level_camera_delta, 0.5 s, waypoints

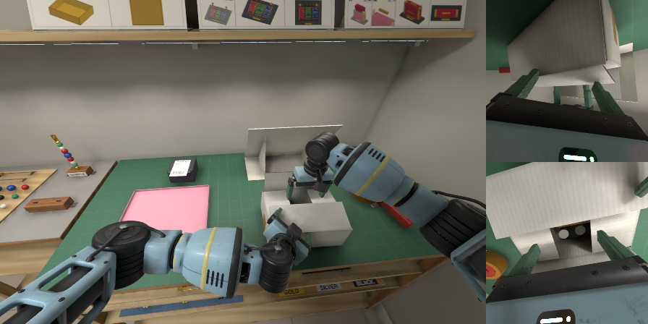R 222 488 426, 0 100 3, -100 0 -9, 110. L 158 504 318, 44 46 77, -73 -32 61, 103. Base. Camera 627, 0 62 78, 100 0 0

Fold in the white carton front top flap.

R511408550500499500500 L500527503498500500499 B500500500
